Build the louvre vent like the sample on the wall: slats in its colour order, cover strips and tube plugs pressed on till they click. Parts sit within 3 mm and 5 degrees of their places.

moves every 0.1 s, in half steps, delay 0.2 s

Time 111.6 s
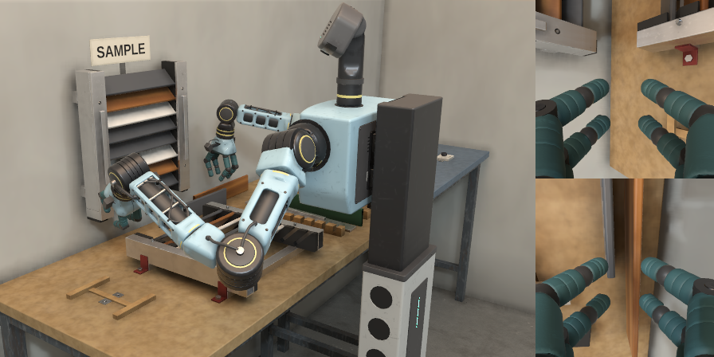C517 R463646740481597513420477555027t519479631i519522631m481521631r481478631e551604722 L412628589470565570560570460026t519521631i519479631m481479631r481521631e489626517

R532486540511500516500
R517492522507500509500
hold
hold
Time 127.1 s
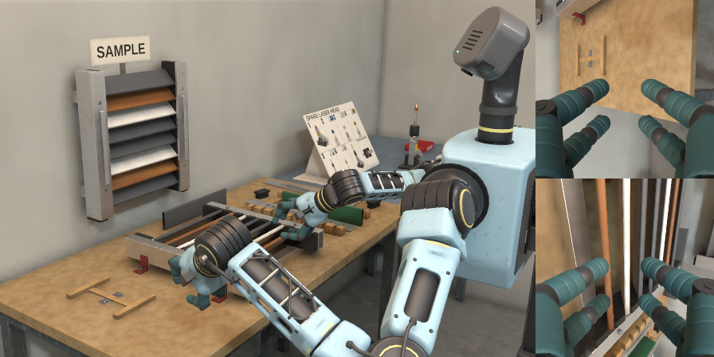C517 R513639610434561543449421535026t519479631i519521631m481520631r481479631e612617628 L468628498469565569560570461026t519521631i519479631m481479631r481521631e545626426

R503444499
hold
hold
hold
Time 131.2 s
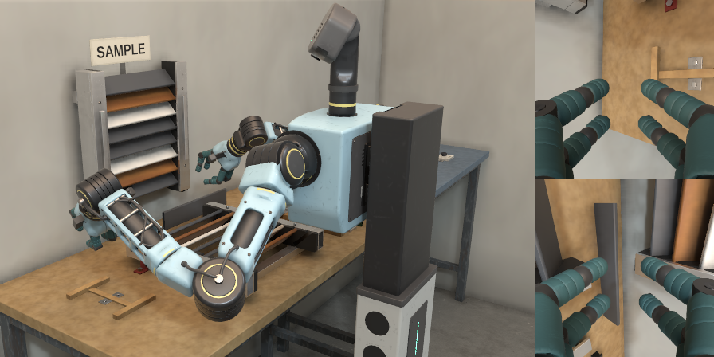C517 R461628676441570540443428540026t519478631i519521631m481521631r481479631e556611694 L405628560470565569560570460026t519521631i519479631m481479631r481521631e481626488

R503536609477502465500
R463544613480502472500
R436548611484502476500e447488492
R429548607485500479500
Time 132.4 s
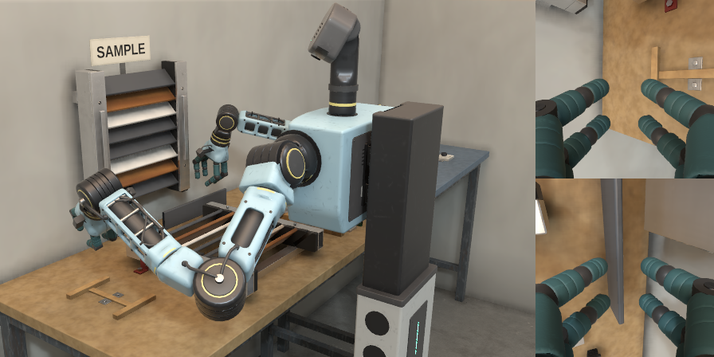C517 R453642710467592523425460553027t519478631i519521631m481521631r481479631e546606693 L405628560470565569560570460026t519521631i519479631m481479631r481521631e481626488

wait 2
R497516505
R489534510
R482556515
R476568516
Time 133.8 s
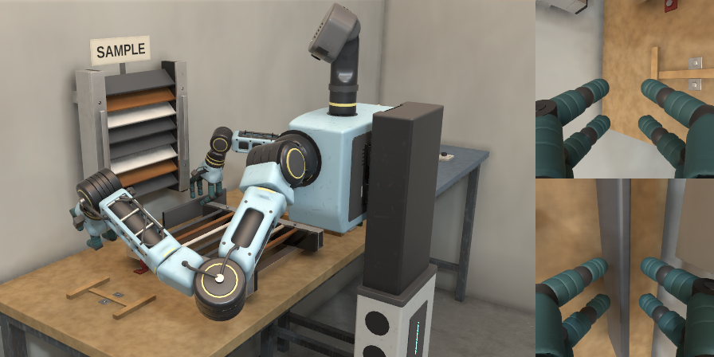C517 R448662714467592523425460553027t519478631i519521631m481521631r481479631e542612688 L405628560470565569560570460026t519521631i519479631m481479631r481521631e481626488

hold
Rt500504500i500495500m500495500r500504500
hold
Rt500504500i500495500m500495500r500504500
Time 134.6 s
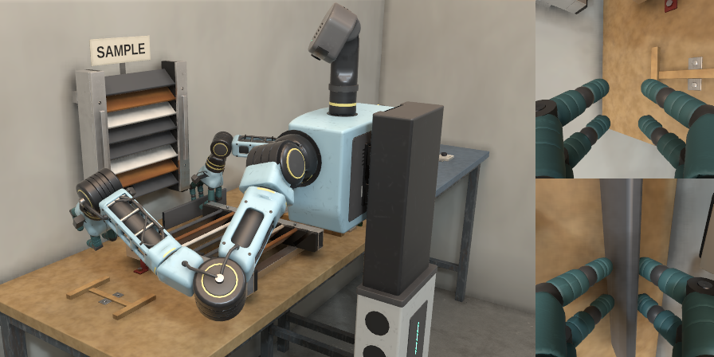C517 R448664713467592523425460553015t519484631i519515631m481515631r481484631e542613688 L405628560470565569560570460026t519521631i519479631m481479631r481521631e481626488

Rt500504500i500495500m500495500r500504500
Rt500503499i500494498m500495498r500505498
Rt500510496i500483492m500483492r500516493
Rt500517491i500473484m500473484r500526485
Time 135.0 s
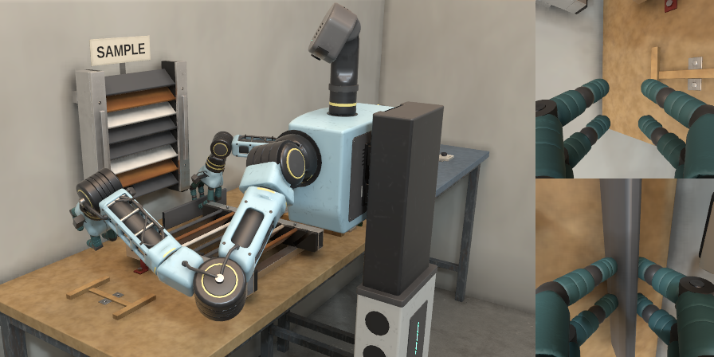C517 R448664713467592523425460553008t519487631i519511632m481511632r481486631e542612688 L405628560470565569560570460026t519521631i519479631m481479631r481521631e481626488

Rt500520490i500471482m500471482r500529483
Rt500519490i500474484m500474484
Rt500519490r500529483
hold
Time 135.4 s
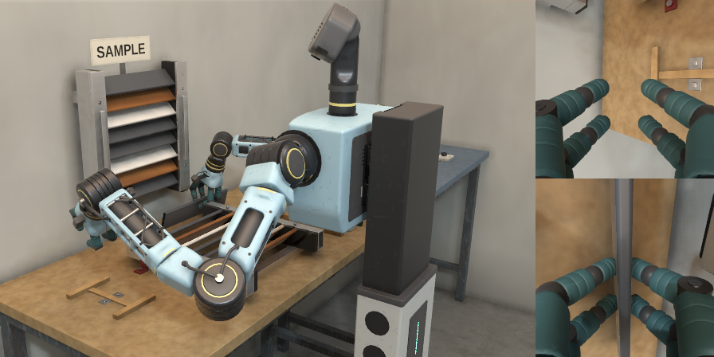C517 R448664714467592523425460553004t519488630i519508630m481508630r481488630e542613688 L405628560470565569560570460026t519521631i519479631m481479631r481521631e481626488

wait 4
R504498498
hold
hold
hold
R508478495
R514456492
R524428484
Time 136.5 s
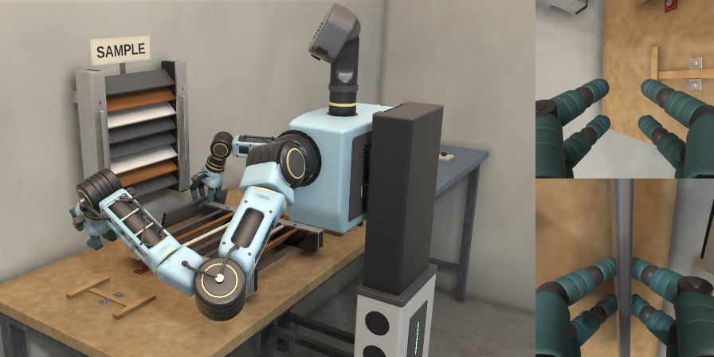C517 R448664713467592523425460553004t519488630i519508630m481508630r481488630e542613688 L405628560470565569560570460026t519521631i519479631m481479631r481521631e481626488

R534408478e528472528
R539394474
R541390473
R538402476
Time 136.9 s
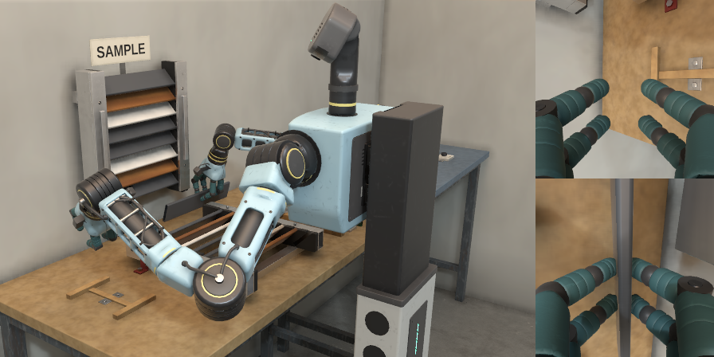C517 R451653711467592523425460553004t519488630i519508630m481508630r481488630e547609692 L405628560470565569560570460026t519521631i519479631m481479631r481521631e481626488

R530422481
R521450489
R513472494
hold
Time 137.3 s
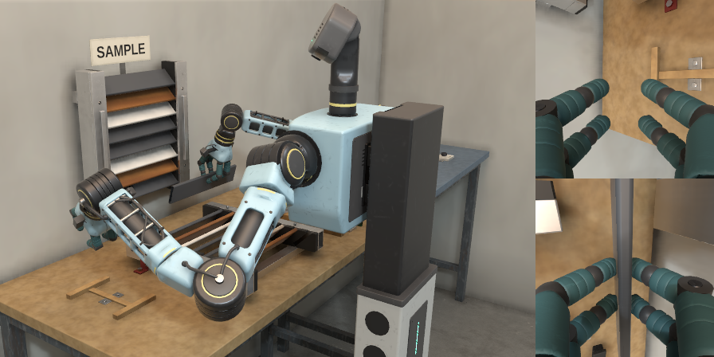C517 R457639707467591523425460552004t519488630i519508630m481508630r481488630e550605695 L405628560470565569560570460026t519521631i519479631m481479631r481521631e481626488

hold
R503498499
Rm500475485r500529482
hold
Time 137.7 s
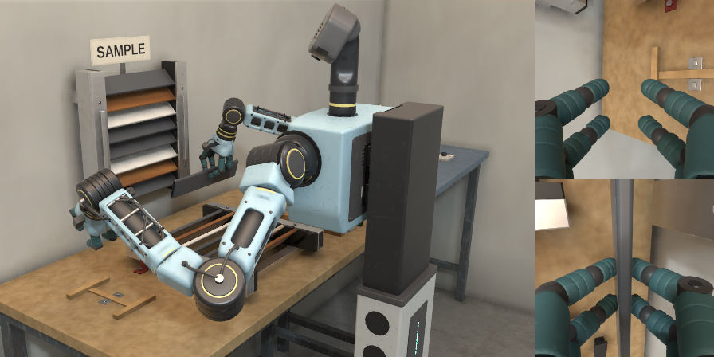C517 R457637707467592523425460553004t519488630i519508630m481508630r481488630e550605695 L405628560470565569560570460026t519521631i519479631m481479631r481521631e481626488

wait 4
B497500500
B490502500
R504498498 B480504500
B469506500
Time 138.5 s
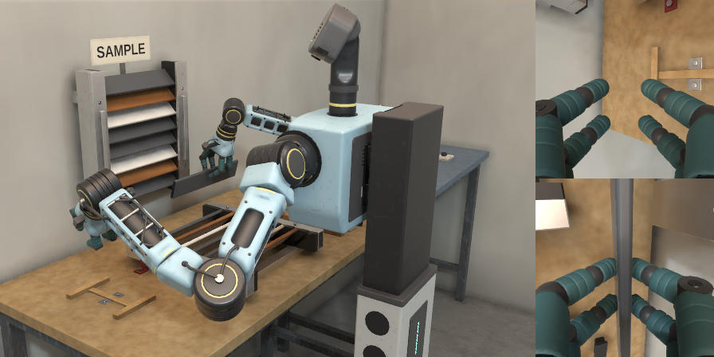C517 R458637706468592523425460553004t519488630i519508630m481508630r481488630e551605694 L405628560470565569560570460026t519521631i519479631m481479631r481521631e483626487

B459507500
B450509500
B443510500
B438511500
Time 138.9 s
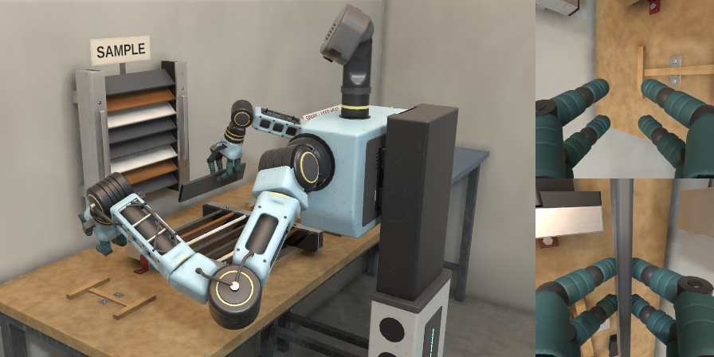C517 R468637696467592523425460553004t519488630i519508630m481508630r481488630e563605682 L416628550470565569560570460026t519521631i519479631m481479631r481521631e495626475

B435511501
B433512501
B433512500
B434512500
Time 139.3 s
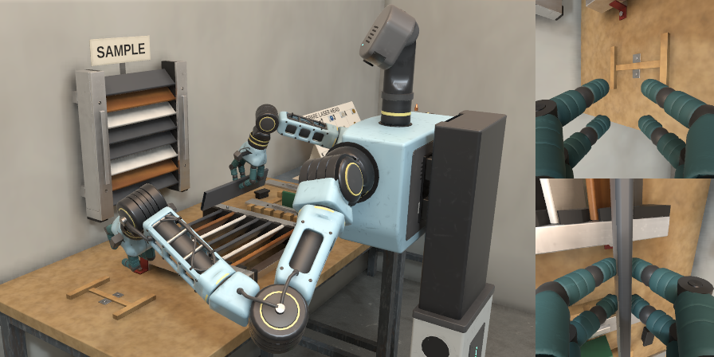C517 R487637677467592523425460553004t519488630i519508630m481508630r481488630e582605663 L435628530469565569560570461026t519521631i519479631m481479631r481521631e515626456

B438511500
B444510500
B451509500
Rt500519489i500475485m500476486r500530481 B459507500
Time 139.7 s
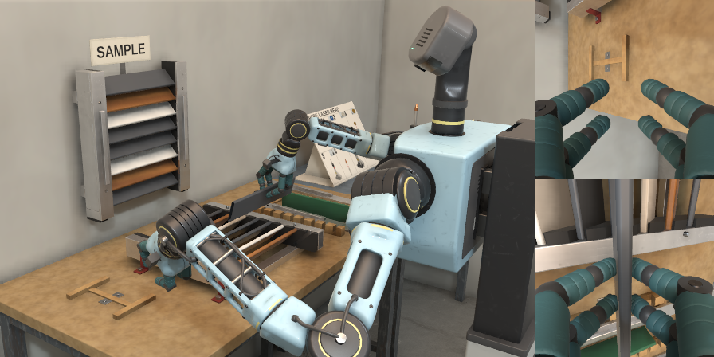C517 R507637657467592523425460552004t519488630i519508630m481508630r481488630e602605644 L455628511469565569560570461026t519521631i519479631m481479631r481521631e533626437

B468506500
B478504500
B489502500
hold
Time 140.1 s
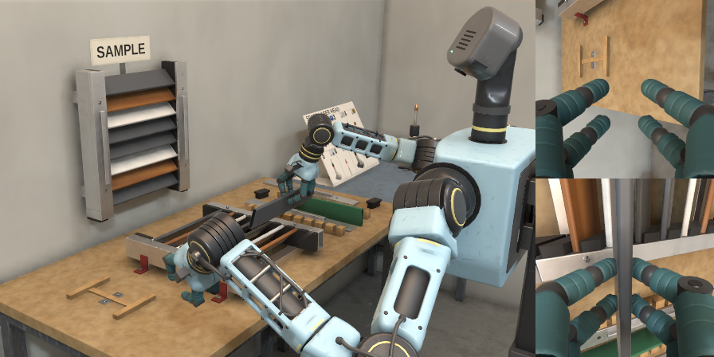C517 R519637645467592523425460552004t519488630i519508630m481508630r481488630e612605634 L467628499469565569560570461026t519521631i519479631m481479631r481521631e544626426

hold
hold
hold
hold
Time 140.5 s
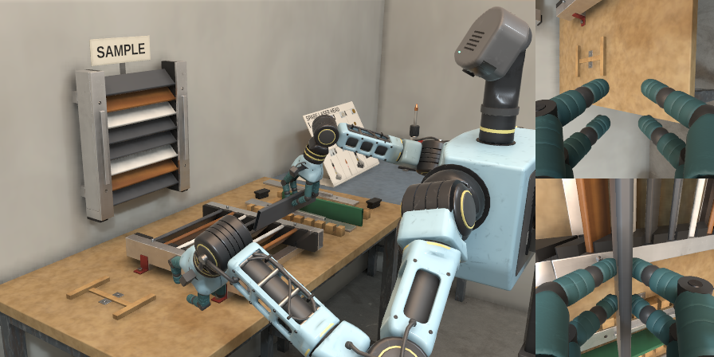C517 R520637645468592523425460553004t519488630i519508630m481508630r481488630e612605633 L467629499470565569560570460026t519521631i519479631m481479631r481521631e544626426

hold
hold
hold
hold
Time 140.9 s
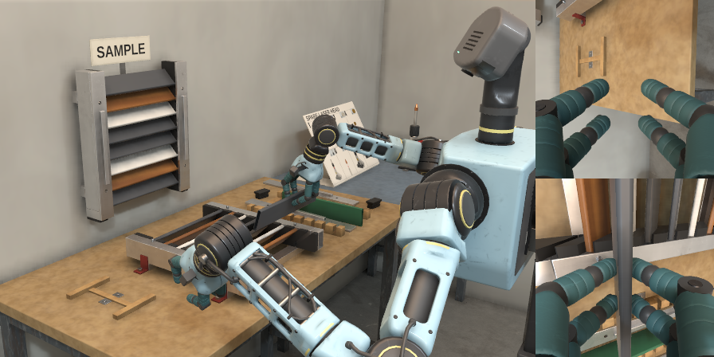C517 R520637645467592523425460553004t519488630i519508630m481508630r481488630e613605633 L468628498469565569560570461026t519521631i519479631m481479631r481521631e544626426

hold
R508498475505500508500
R513498447511500513500
R517498412519500523500
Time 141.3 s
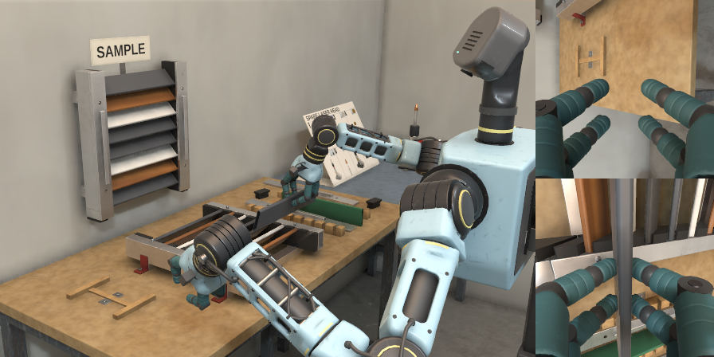C517 R520637645467592523425460553004t519488630i519508630m481508630r481488630e613605633 L468628498469565569560570461026t519521631i519479631m481479631r481521631e545626426

R522496389523502528500
R524496374527502533500
R525496368528502535500
R524498365528500535500
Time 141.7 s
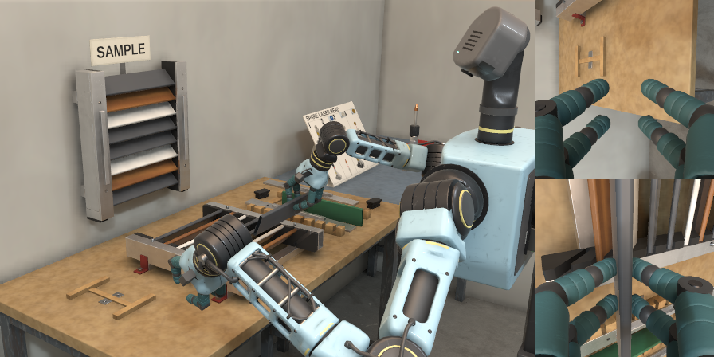C517 R522636632457584533431446548004t519488630i519508630m481508630r481488630e618610633 L468628498470565569560570461026t519521631i519479631m481479631r481521631e544626426

R523498367526500534500
R522508378523500532500
R519518397520500528500e474536470
R513534431514500520500
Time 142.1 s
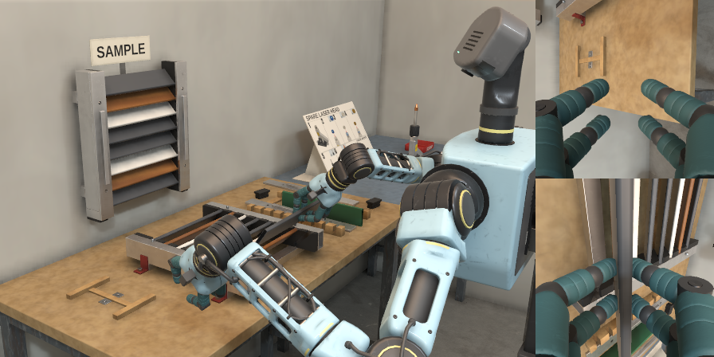C517 R525636611443569545443428538004t519488630i519508630m481508630r481488630e616616630 L468628498470565569560570461026t519521631i519479631m481479631r481521631e544626426

R511544462
R506536485
R505522496
hold
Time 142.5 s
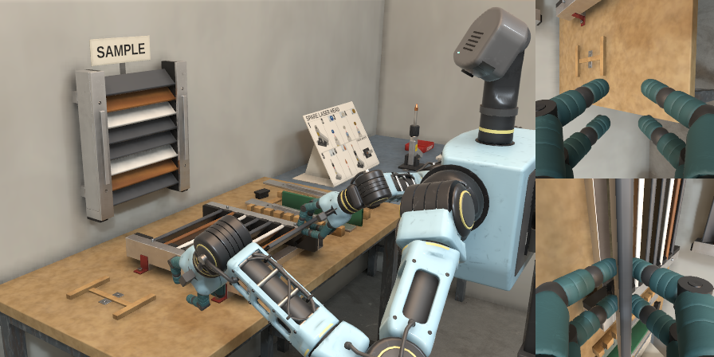C517 R527641601437559550451419532004t519488630i519508630m481508630r481488630e615620627 L468628498470565569560570461026t519521631i519479631m481479631r481521631e544626426

hold
hold
hold
R492508509
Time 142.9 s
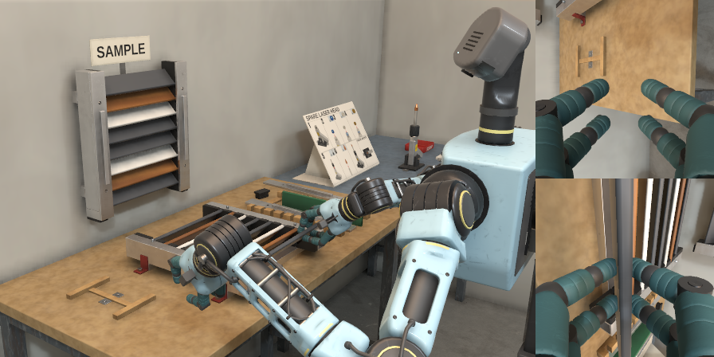C517 R527643600437559550451419532004t519488630i519508630m481508630r481488630e615621626 L468628498469565569560570461026t519521631i519479631m481479631r481521631e544626426

R484516516498502499500
R480522518
R482520515
R487516511500500500500
R487512506
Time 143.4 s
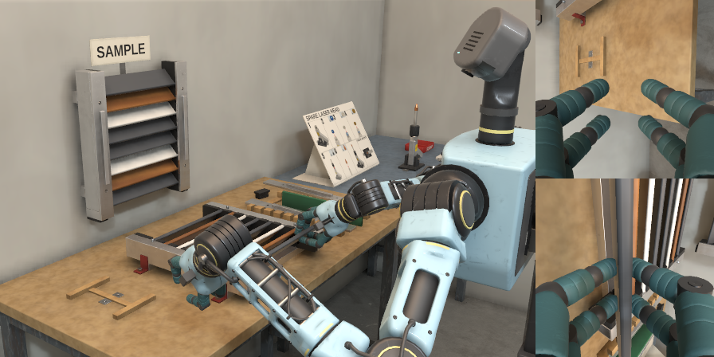C517 R524646602437560550450420533004t519488630i519508630m481508630r481488630e614621626 L468628498469565569560570461026t519521631i519479631m481479631r481521631e544626426

R488512504
R489510503499498502500
R491512507496494502500
R492514509495494504500
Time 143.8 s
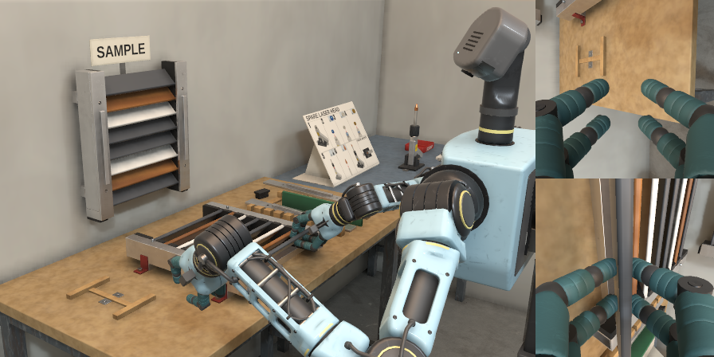C517 R521648603437559550450420533004t519488630i519508630m481508630r481488630e614622625 L468628498469565569560570461026t519521631i519479631m481479631r481521631e544626426

R489518514495494504500
R484524516495494504500
R475532522
R470540526e495500497
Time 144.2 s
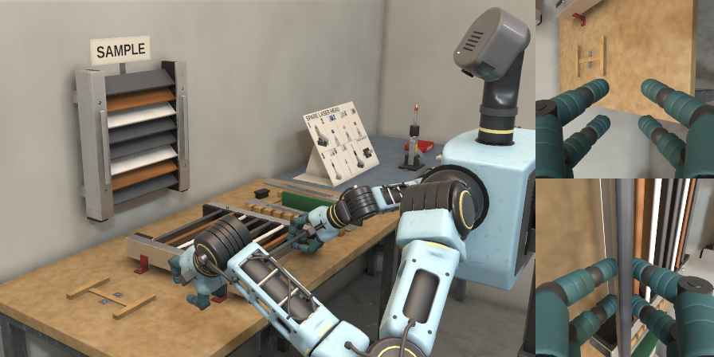C517 R519651605435559547451420533004t519488630i519508630m481508630r481488630e616622626 L468628498469565569560570461026t519521631i519479631m481479631r481521631e544626426

R469542525
R472538523t500519490i500476486r500530480
R477532519
R484524516
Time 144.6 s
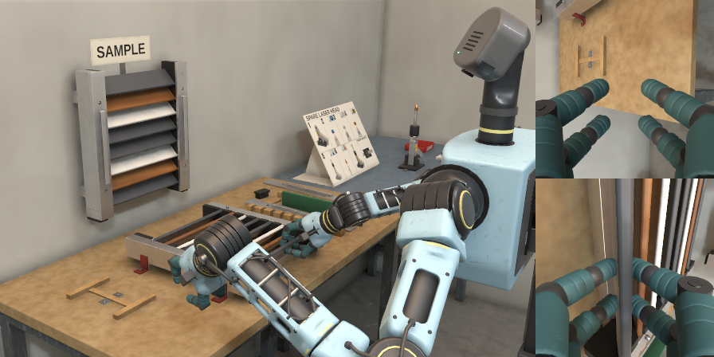C517 R514657609434560546451420533004t519488630i519508630m481508630r481488630e615622625 L468628498469565569560570461026t519521631i519479631m481479631r481521631e544626426

hold
R497508505
hold
R502500501
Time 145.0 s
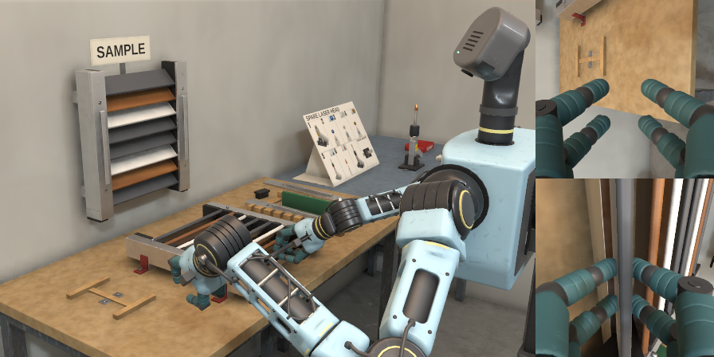C517 R511661611434560546451420533004t519488630i519508630m481508630r481488630e614623624 L468628498469565569560570461026t519521631i519479631m481479631r481521631e544626426

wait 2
Rt500510496i500487494m500487494r500517492
Rt500501500i500501500m500501500r500501500
Rt500498500i500502500m500502500r500498500
Rt500496500i500504500m500504500r500496500
hold
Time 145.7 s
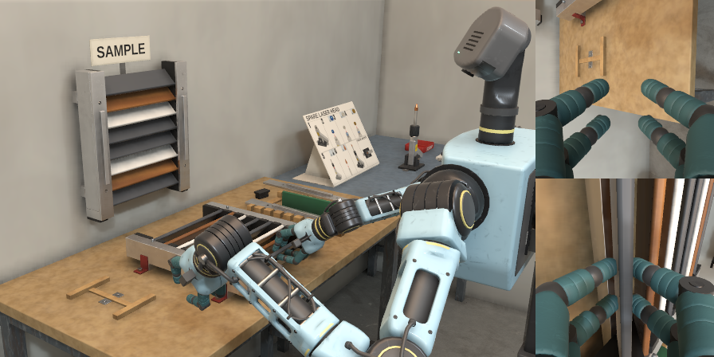C517 R511661611434559546451420533008t519487630i519511631m481511630r481487631e614623624 L468628498469565569560570461026t519521631i519479631m481479631r481521631e544626426

hold
Ri500505500m500504500
Rt500499500m500505500r500498500
R509490496t500498501i500504501m500504501
